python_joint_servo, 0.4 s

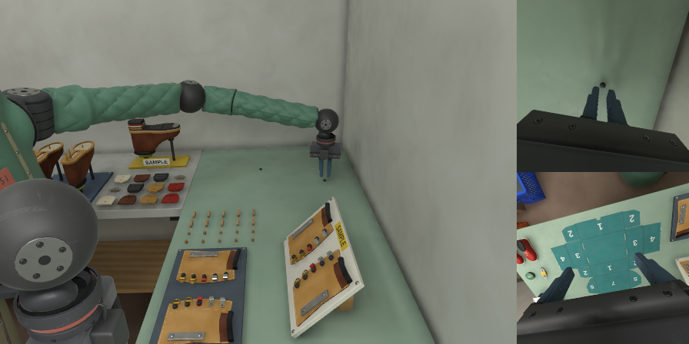R joints 6 105 0 122 106 -88 31, 548 -540 323, 0 0 -100, 0 100 0, 110. L joints 80 49 -91 60 89 -79 -94, 943 572 34, 0 0 -100, 97 -26 0, 15. Torso joints 636. Base. Camera 734 -809 707, -3 90 -43, 100 1 -4
right.servo_j([0.111, 1.827, 0.001, 2.131, 1.845, -1.527, 0.541])
right.gripper.move(0.110)
left.servo_j([1.400, 0.862, -1.585, 1.047, 1.546, -1.380, -1.641])
left.gripper.move(0.015)
torso.move(0.636)
base.move(0.000, 0.000, 0.000)

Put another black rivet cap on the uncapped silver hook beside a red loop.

left.servo_j([1.394, 0.861, -1.584, 1.048, 1.544, -1.375, -1.639])
